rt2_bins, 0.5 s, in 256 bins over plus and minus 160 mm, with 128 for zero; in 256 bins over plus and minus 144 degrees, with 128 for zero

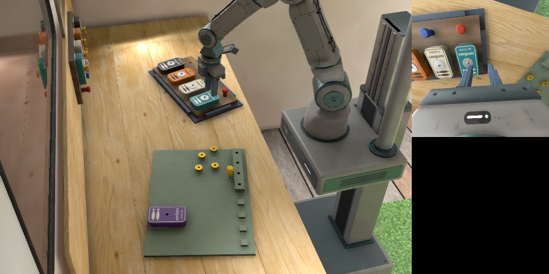R 409 -238 110, 1 0 -100, -28 96 0, 34. Base. Camera 767 1180 1174, -17 -73 -66, -97 24 -1

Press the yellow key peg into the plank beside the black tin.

0 136 221 128 128 128 128 176 128 128 128
